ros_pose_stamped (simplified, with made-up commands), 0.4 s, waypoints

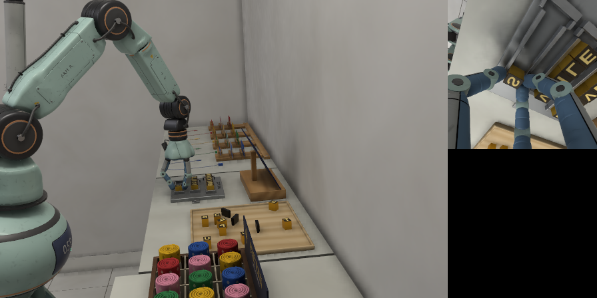R 361 309 837, 1 -5 -100, 100 4 1, 17, tips 0 -32 146, 7 5 147, -8 4 147. Base. Camera 404 -1138 1326, 6 96 -25, 99 -8 -6
pose: {position: {x: 0.3607, y: 0.3093, z: 0.8375}, orientation: {x: 0.694, y: 0.720, z: -0.015, w: 0.020}}
gripper: {position: 0.0168}
thumb: {thumb_x: 0.0000, thumb_y: -0.0319, thumb_z: 0.1463}
index: {index_x: 0.0071, index_y: 0.0048, index_z: 0.1468}
middle: {middle_x: -0.0075, middle_y: 0.0043, middle_z: 0.1471}
base: {forward: 0.0000, left: 0.0000, turn_left: 0.000}

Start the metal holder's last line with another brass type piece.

pose: {position: {x: 0.3601, y: 0.3092, z: 0.8371}, orientation: {x: 0.694, y: 0.720, z: -0.016, w: 0.019}}
gripper: {position: 0.0164}
thumb: {thumb_x: 0.0000, thumb_y: -0.0360, thumb_z: 0.1462}
index: {index_x: 0.0074, index_y: -0.0011, index_z: 0.1459}
middle: {middle_x: -0.0039, middle_y: 0.0013, middle_z: 0.1441}
base: {forward: -0.0001, left: 0.0002, turn_left: 0.000}
